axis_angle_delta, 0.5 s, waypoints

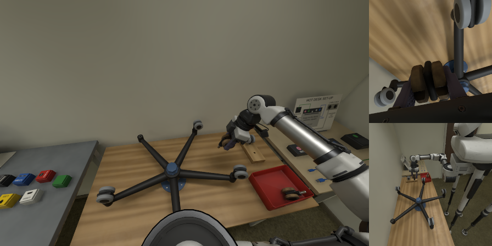R 630 -151 959, 2 29 -96, -100 6 -1, 44. Base. Camera 254 8 1400, 75 7 -66, 9 -100 0

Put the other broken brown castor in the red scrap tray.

position: -4.3 -19.1 -1.9; rotation: 0.65 -0.11 -0.76 10.1; gripper: 3.4
base: 0.0 0.0 0.0
